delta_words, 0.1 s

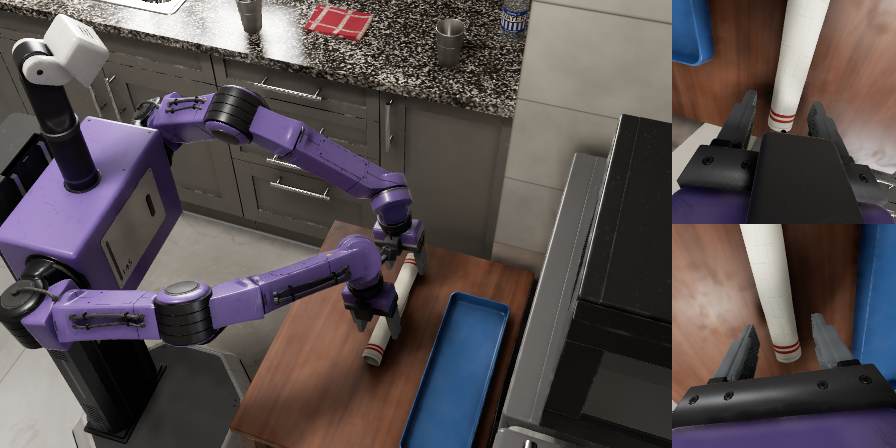R 21 1337 880, 17 98 -7, 91 -19 -37, 62. L 85 1336 1036, 18 98 -7, -91 19 37, 62. Camera 1389, -4 76 65, 100 5 0

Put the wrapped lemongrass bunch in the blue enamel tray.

R left 2 down 1 tipleft 1 L left 2 down 1 tipleft 1
